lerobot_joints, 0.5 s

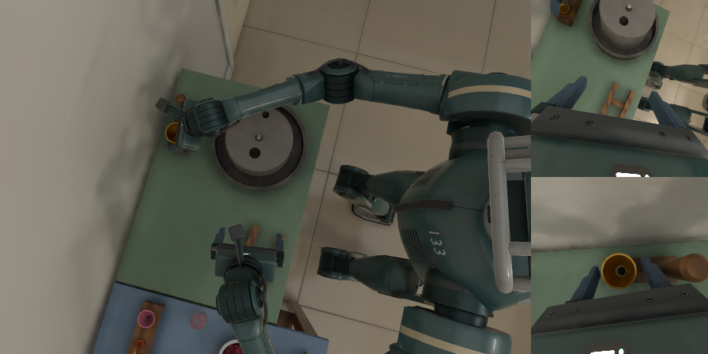R joints 63 8 -53 57 -146 70 28, 692 -74 805, 54 8 -84, 16 -99 1, 72. L joints 61 46 -43 113 -88 92 -21, 432 133 947, 8 -50 -86, -99 -15 0, 110. Torso joints 298. Base. Camera 404 137 1796, 4 -16 -99, -97 -26 1
{"right_j1.pos": 63.0, "right_j2.pos": 7.7, "right_j3.pos": -52.5, "right_j4.pos": 56.7, "right_j5.pos": -146.5, "right_j6.pos": 70.4, "right_j7.pos": 28.3, "right_grip.pos": 65, "left_j1.pos": 61.1, "left_j2.pos": 45.9, "left_j3.pos": -42.8, "left_j4.pos": 113.1, "left_j5.pos": -87.8, "left_j6.pos": 92.3, "left_j7.pos": -21.4, "left_grip.pos": 100, "t1.pos": 298.4, "forward.pos": 0.0, "left.pos": 0.0, "turn_left.pos": 0.0}

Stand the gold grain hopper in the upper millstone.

{"right_j1.pos": 62.9, "right_j2.pos": 7.7, "right_j3.pos": -52.5, "right_j4.pos": 56.7, "right_j5.pos": -146.5, "right_j6.pos": 70.4, "right_j7.pos": 28.3, "right_grip.pos": 40, "left_j1.pos": 61.1, "left_j2.pos": 45.9, "left_j3.pos": -42.8, "left_j4.pos": 113.1, "left_j5.pos": -87.8, "left_j6.pos": 92.3, "left_j7.pos": -21.4, "left_grip.pos": 100, "t1.pos": 298.4, "forward.pos": 0.0, "left.pos": 0.0, "turn_left.pos": 0.0}
